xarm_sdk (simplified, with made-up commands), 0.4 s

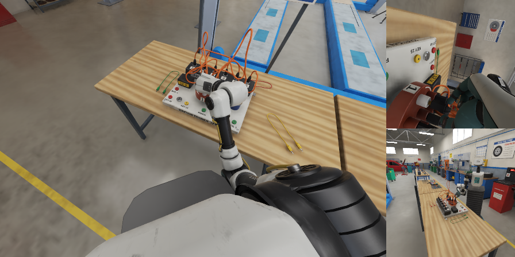R 537 -254 160, 74 -43 -51, 51 86 0, 11, tips 15 28 124, 15 65 125, 6 44 74, -10 40 66, -22 39 59. Base. Head -19 55. Camera 94 -27 578, 48 -19 -86, -33 -94 2
arm.set_servo_cartesian([537.1, -254.0, 159.5, 179.9, 59.1, 149.5])
arm.set_gripper_position(98)
arm.move_thumb(15.0, 28.5, 124.1)
arm.move_index(15.3, 65.5, 125.2)
arm.move_middle(6.2, 43.6, 74.0)
arm.move_ring(-10.1, 40.5, 65.7)
arm.move_little(-21.6, 39.3, 59.4)
base.move(0.0, 0.0, 0.0)
head.move(-19.2, 55.1)

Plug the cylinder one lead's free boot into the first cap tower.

arm.set_servo_cartesian([538.3, -255.3, 159.6, 179.8, 59.1, 149.5])
arm.set_gripper_position(36)
arm.move_thumb(15.0, 32.5, 124.1)
arm.move_index(15.4, 60.5, 125.2)
arm.move_middle(6.2, 43.6, 74.5)
arm.move_ring(-10.2, 40.4, 65.1)
arm.move_little(-21.4, 39.3, 59.6)
head.move(-19.3, 55.1)
